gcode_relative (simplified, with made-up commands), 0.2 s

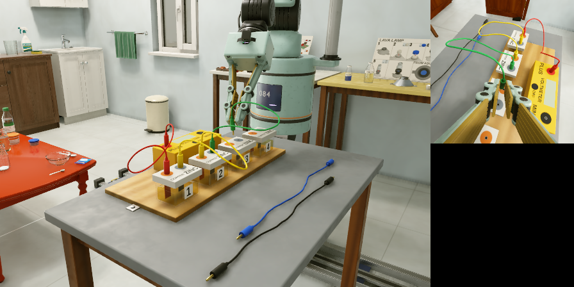R 786 242 146, 61 17 -78, 22 -97 -4, 12. Camera 1572 746 388, -77 -55 -32, -59 81 0

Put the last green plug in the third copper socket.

G91 G1 X3.5 Y-2.0 Z-9.9 A-0.5 B-3.9 C1.5 S0.0
